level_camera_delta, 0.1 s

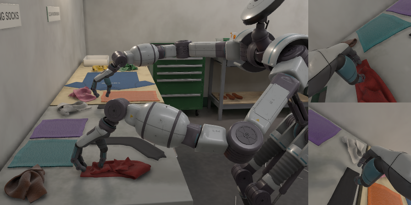R -327 509 1777, 1 100 0, -100 1 -4, 40, tips 21 28 153, 30 88 155, 6 88 154. L -234 563 989, 5 100 1, 99 -5 13, 43, tips 21 -27 153, 30 -89 154, 6 -90 154. Base. Camera 1394, 0 30 95, 100 -1 0

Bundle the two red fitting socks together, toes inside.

R500500500500500500501t500500500i500500500m500501500 L501511500500500500493t500497500i500502500m500503500 B500500500
